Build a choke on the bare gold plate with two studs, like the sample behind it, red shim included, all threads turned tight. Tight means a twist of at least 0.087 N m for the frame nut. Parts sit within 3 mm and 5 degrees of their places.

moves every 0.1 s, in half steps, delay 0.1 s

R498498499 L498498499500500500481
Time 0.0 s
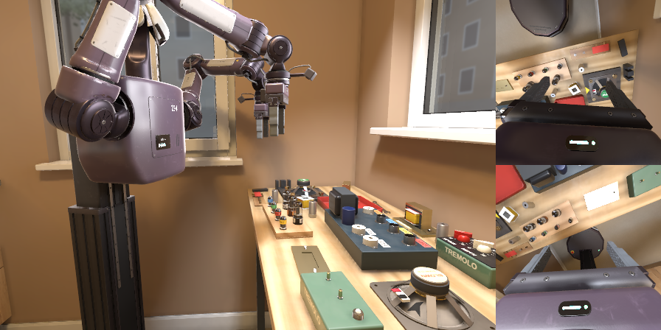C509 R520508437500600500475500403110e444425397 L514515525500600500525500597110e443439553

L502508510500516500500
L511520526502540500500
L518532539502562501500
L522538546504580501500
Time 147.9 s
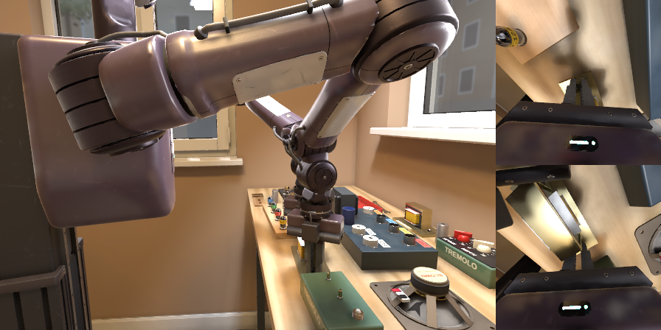C509 R534582387500600500586500449009e535476323 L537582419500600500586500449009e492472464

hold
hold
R500498498500498500510 L498498500500498500510
R500498498500496500506 L498498500502496500506
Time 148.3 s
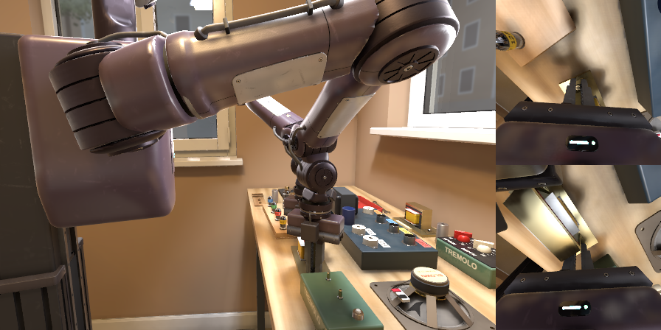C509 R534582387500600500586500448009e535476322 L537582419500600500586500449009e492472464

R500498498500482498500 L496498501502484500500
R501498498500462498500 L496498501500462500500
R502498500500428500500 L494498500500428498500
R504500499498398500500e494476516 L492500500500398498500e500526516
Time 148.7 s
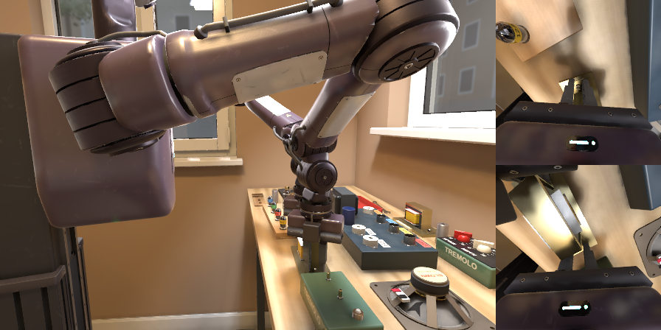C509 R535582387500600500595500468015e535475323 L536582419500600501595500468015e492475466

R504500501500384500500 L492500500500386500500e500528515
R502498501500390500500 L491498498500392500500e501530512
R500498500500432500500 L494498500500432500500e500520508
R500498500500476500500 L498498499500476500500
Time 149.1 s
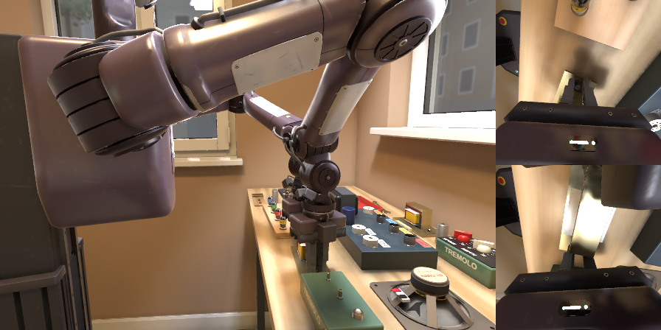C509 R536582387500600500589500545015e533469326 L535582418500600500589500545015e492479469

hold
hold
hold
hold
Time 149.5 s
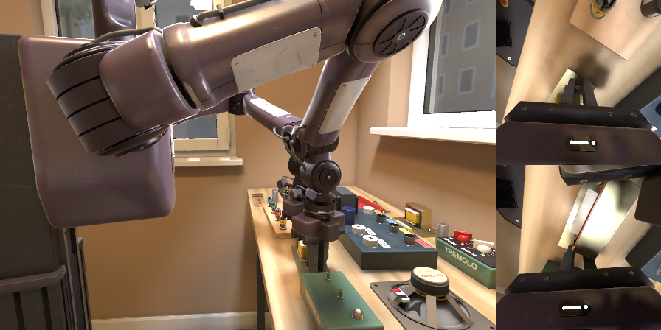C509 R536582387500600500587500549015e533469326 L535582418500600501587500549015e492480469

R498498499500500500485 L498500500500500500485
R498498499500504500500 L498500500500504500500
R498500499500518498500 L498498500500518500500
R496500499500538498500 L498498500500538500500
R494500500500572500500e507518494 L500498502500570500500
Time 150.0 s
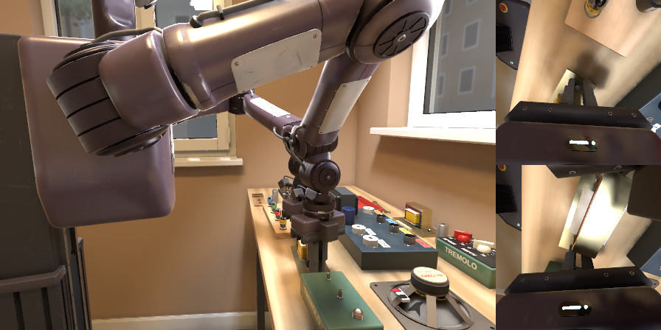C509 R536582387500600500593500536009e533470326 L535582419500600501594500535010e492479468

R492500500500602500500 L504500501500600500500
R492500502500614500500 L504500499500614500500e504470476
R492500502500608500500 L504500499500610500500
R496500501502568500500e503516495 L502500500500568500500
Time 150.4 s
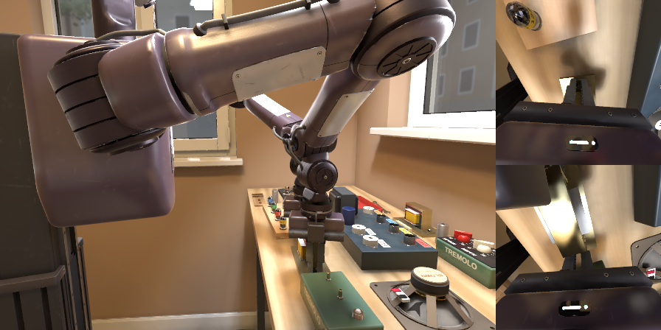C509 R534582387500600499591500458009e535476323 L536582419500600500591500458009e492472464

R498500500502524500500 L498500500500524500500
R500500500500504500500
hold
R500500500500500500510 L498500500500500500510
R500500500500500498506 L498500500500498500506
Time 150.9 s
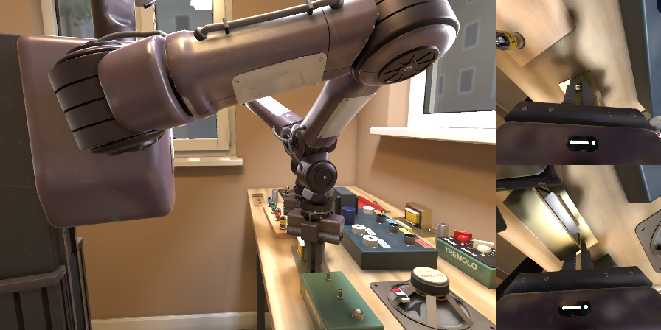C509 R534582387500600500586500448009e535476322 L537582418500600500586500448009e492472464

R500500500500496498500 L498500500500496500500
R500500500500482500500 L496500501500482500500
R502498500500462500500 L496498501500462500500
R502498500500428500500 L494498500500430500500e501518510
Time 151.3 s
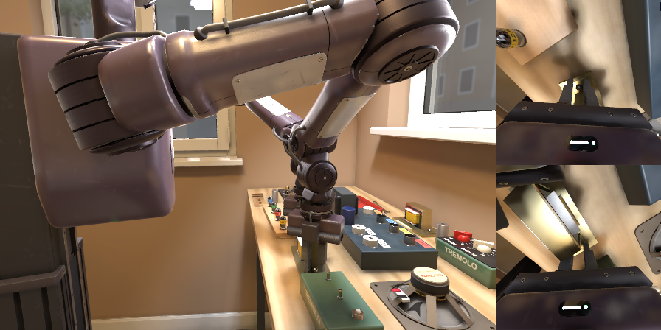C509 R535582387500600500590500457015e535476323 L536582419500600500590500457015e492473465

R501498498500398500500 L492498500500398500500
R504498499500386500500e492470518 L492498500500384498500
R504498501500390500500 L492498500500392500500
R502498501500432498500 L494498500500434500500
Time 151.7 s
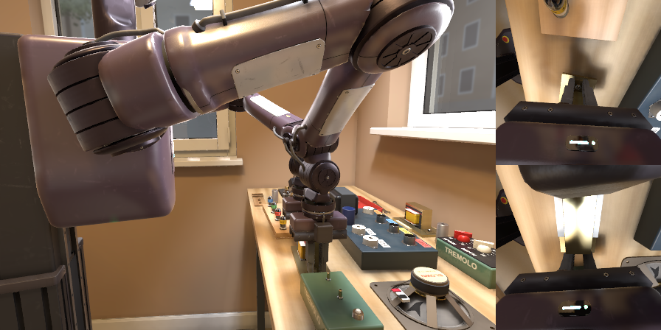C509 R536582387500600500595500530015e533470326 L535582419500600500595500531015e491479469

R498500499500476498500 L498500499500476500500
hold
hold
R500498500
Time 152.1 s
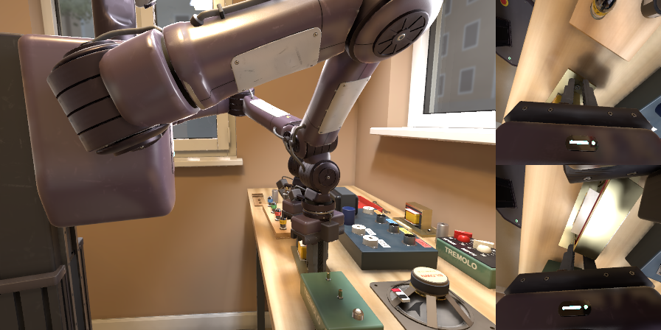C509 R536582387500600500587500549015e533469326 L535582418500600500587500549015e491481469

hold
R498498500500500500485 L498498500500500500485
hold
R498498500500510500500 L498498500500510500500
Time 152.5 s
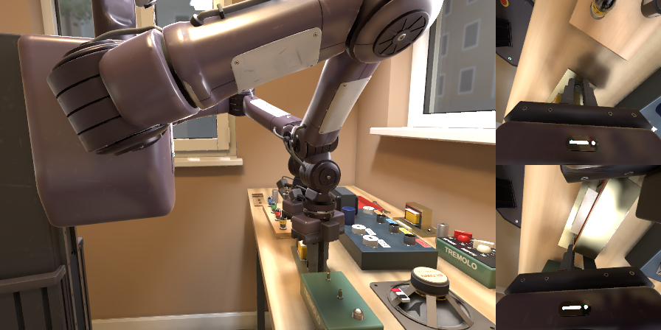C509 R536582387500600500587500549015e533469326 L535582419500600500587500549015e491480469

R496498499500526500500 L498498500500526500500e502488491
R496500499500554500500e505516495 L502498501502554500500
R494500500500588500500 L504498501502588500500
R492500500500610500500e508526490 L504498499500610500500
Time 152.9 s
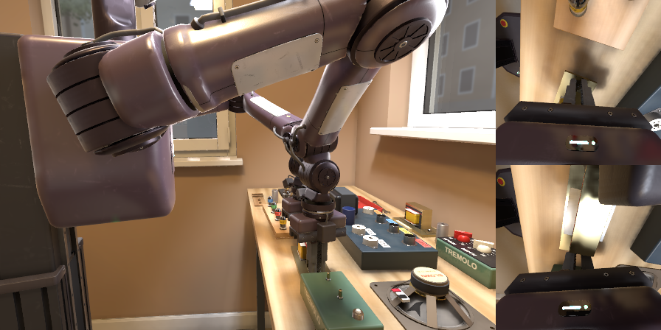C509 R535582387500600500600500510009e534472324 L536582419500600501600500509009e492477467

R492498502500618500500e506524492 L504498499500616500500
R494498501500592500500 L502498500500590500500
R498498500502544500500 L500498500500544500500
hold
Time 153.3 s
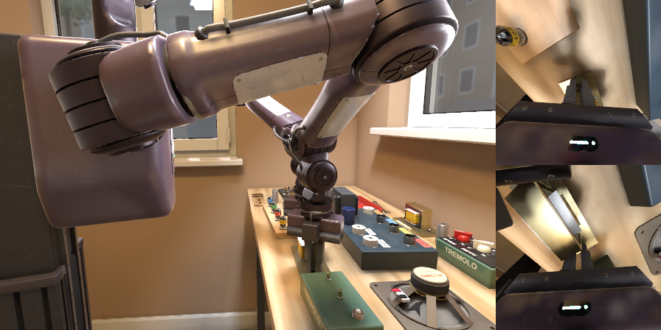C509 R534582387500600500586500449009e535476323 L537582419500600501586500449009e492472464

R500498500
hold
R500498500500498498510 L496498501500498500510
R500498500500498498506 L498498500500498500506
R500498500500490500500 L496498501500490500500
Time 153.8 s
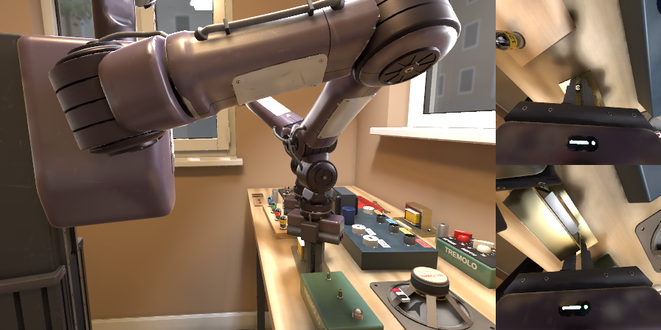C509 R534582387500600500586500449009e535476322 L537582419500600501586500449009e492472464

R500500500500474500500 L496498501500476500500
R502500500500446500500 L494500500500448500500e500514508
R502498500500412500500 L492500502500412500500
R503498497500390500500e492472518 L492498500500390498500
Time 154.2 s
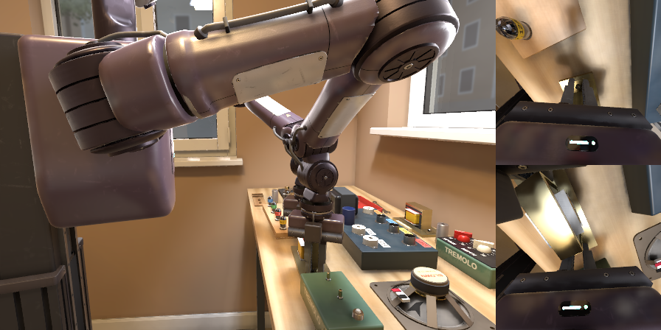C509 R535582387500600500597500477015e535474323 L536582419500600501597500477015e492475466

R504498501500382500500 L492498500500382498500
R502498501500408498500 L494500500500408500500e501524510
R500498500500458498500 L496500499500456500500
R498500499500490500500
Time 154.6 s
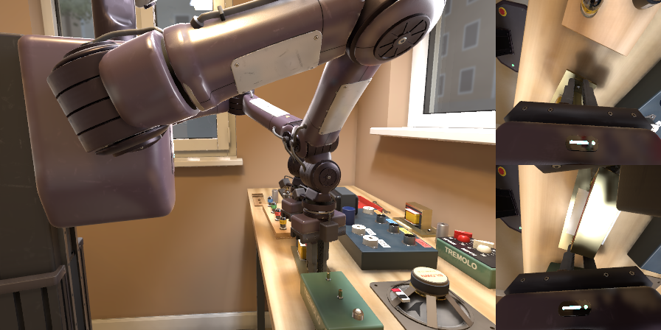C509 R536581387500600500588500548015e533469326 L535582419500600500588500548015e491480469

hold
hold
hold
R498498500500500500485 L498498500500500500485
R498498500500504500500 L500498500500504500500
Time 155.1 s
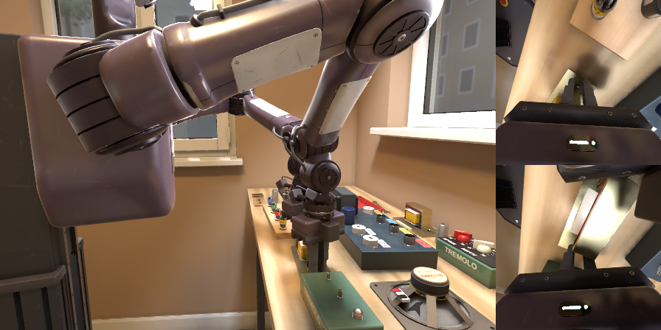C509 R536582387500600500587500549015e533469326 L535582419500600500587499549015e491480469

R498498499500518500500 L500498500500518500500
R498498499500538500500 L500498500500538500500
R496498499500570500500e505516495 L502498500500572500500
R494498500500602498500 L504500501500602500500
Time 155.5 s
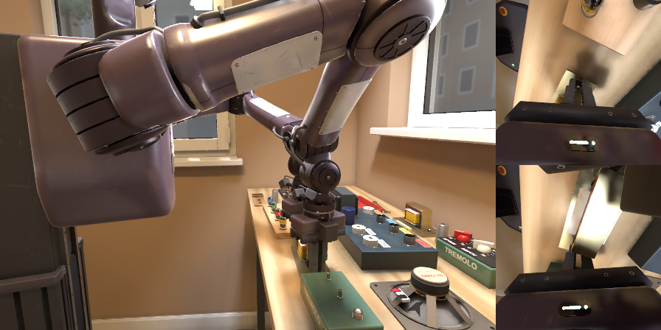C509 R536582387500600500596500529009e534471325 L535582419500600500596500529009e492478468

R492498500500616498500e508528490 L504500499500614500500e504468474
R492498502502608500500e506526490 L504500499500608500500
R496498501502568500500 L502498500500568500500
R498498500500524500500 L498498500500524500500
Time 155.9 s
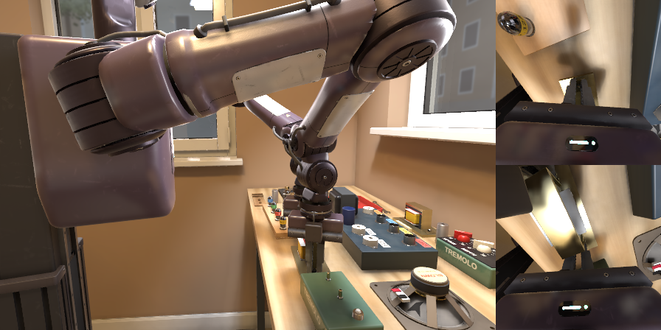C509 R534582387500600500587500450009e535476323 L537582419500600500587500450009e492472464

hold
hold
R500498500500500500510 L498498500502500500510
R500498500500496500506 L498498500502496500506
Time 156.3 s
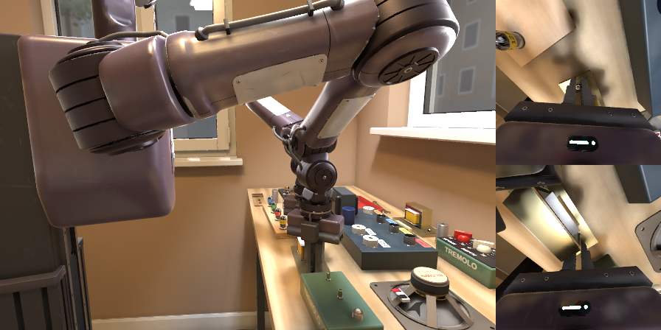C509 R534582387500600500586500449009e535477323 L537582419500600500586500449009e492472464

R500498500500482500500 L496498501500482500500
R502498500500462500500 L496498501500462500500
R501498498500428500500 L494498501500428500500
R502498500500398500500e493474514 L492500500500398500500
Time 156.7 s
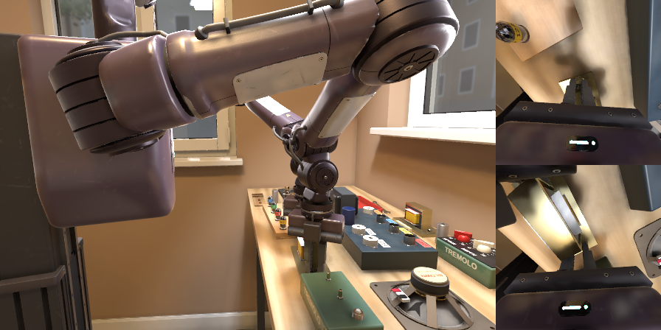C509 R535582387500600500595500468015e535475323 L536581419500600501595500468015e492474466

R502500500500386500500 L492500500500386500500e500532516
R502498501500390500500 L492498500500392500500e499524513
R502498500500432500500 L494498500500432498500
R500498498500476500500 L496500499500476500500
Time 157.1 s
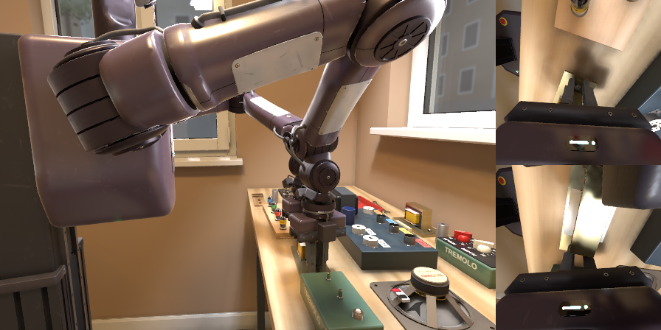C509 R536582388500600500589500545015e533469326 L535581419500600500589500545015e491480469

hold
hold
R498500500
R498500500
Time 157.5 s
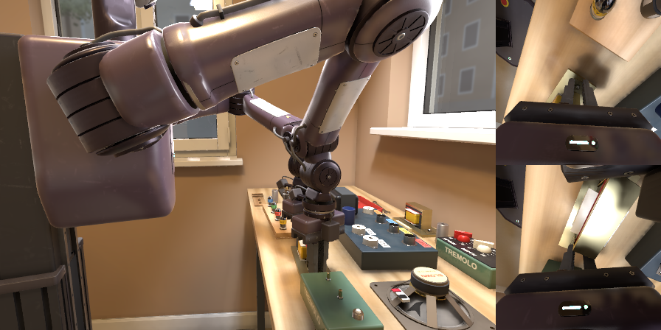C509 R536582387500600500587500549015e533469326 L535582419500600500587500549015e491480469

R498500500500500498485 L498498499500500498485
hold
R498498499500510500500 L498498499500510500500
R498498499500526500500 L500498500500526500500
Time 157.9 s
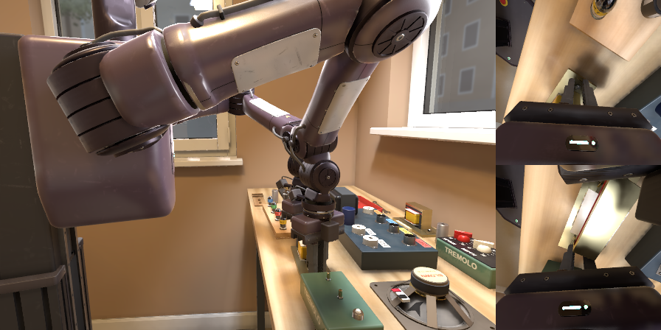C509 R536582387500600499589500546009e533469326 L535582419500600500589500546010e491480469

R496498499500554500500 L502498500500554500500
R494498500502588500500e507522488 L504498501500588500500
R492498500502610500500 L504498499500610500500
R492498502500616500500e508528490 L504498499502616500500e505468472
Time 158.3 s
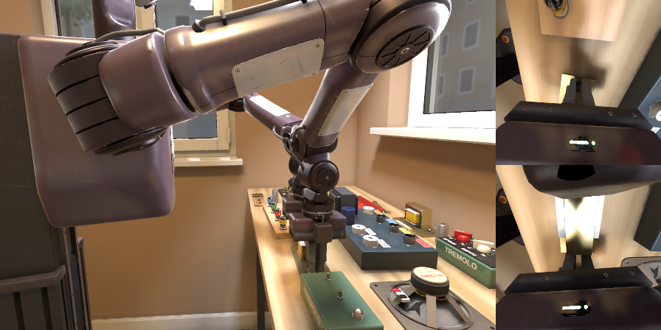C509 R535582387500600500599500488009e535474324 L536582419500600500599500488009e492475467

R494498501500590500500e505522495 L503498497500590500500
R496498501500544500500 L500498498500544500500
R498498500500512500500
hold
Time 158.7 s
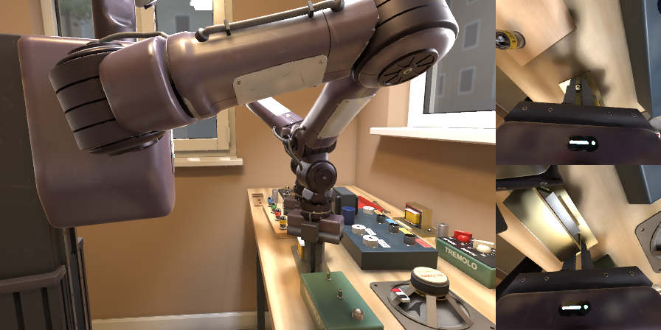C509 R534582387500600499586500449009e535477323 L537582419500600500586500449009e492472464

hold
R500498500502500500510 L498498500500500500510
R500498500502496500506 L498498500500496500506
R500498500500482500500 L496498501500482500500
R500498498500462500500 L496498501500462500500
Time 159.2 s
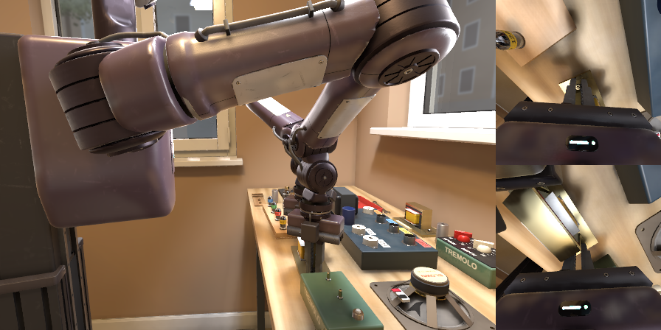C509 R535582387500600500587500451019e535477323 L537582419500600500587500451009e492472464

R501498498500428500500e496482509 L494498500500430500500
R502498500500398500500 L490500502500398500500
R504500501500386498500e493472520 L492500502500384500500e500532516
R504500501500392500500 L492500500500392500500e501526510
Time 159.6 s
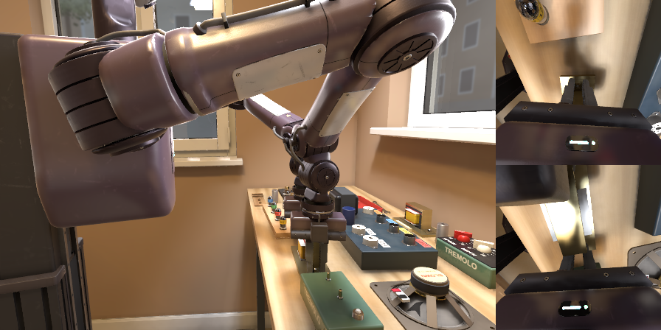C509 R536582387500600500600500509015e534471325 L536582419500600500600500510015e492478468

R502498500500432500500 L494498500500432500500
hold
R496498499500496500500
hold
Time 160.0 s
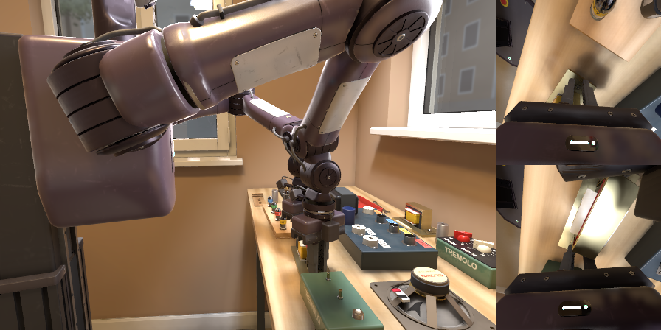C509 R536582387500600500587500549015e533469326 L535582419500600500587500549015e491480469

hold
R498500500500502500485 L498498499500500500485
R498500500500504500500 L500498498500502500500
R498498499500518500500 L500498500500518500500
